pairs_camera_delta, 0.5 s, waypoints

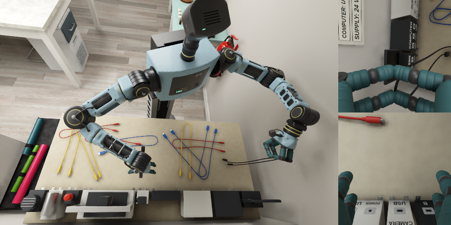R -144 303 825, -13 46 88, 99 6 12, 112, tips 19 -66 131, 19 66 131, -19 66 131, -19 -66 131. L 449 203 678, -34 87 36, -10 -41 90, 0, tips 19 3 110, 19 -6 111, -19 -5 109, -19 5 109. Base. Camera 984, 13 -45 -88

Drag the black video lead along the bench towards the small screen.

R: position x=+0 y=+0 z=+0 thumb thumb_x=+0 thumb_y=+0 thumb_z=+0 index index_x=+0 index_y=+0 index_z=+0 middle middle_x=+0 middle_y=+0 middle_z=+0 ring ring_x=+0 ring_y=+0 ring_z=+0 | L: position x=-11 y=-29 z=+188 rotation rx=+25.0 ry=+4.6 rz=+0.9 thumb thumb_x=+0 thumb_y=-10 thumb_z=-8 index index_x=+0 index_y=+15 index_z=-12 middle middle_x=+0 middle_y=+13 middle_z=-11 ring ring_x=+0 ring_y=-12 ring_z=-10 | base forward=+0 left=+0 turn_left=+0.0
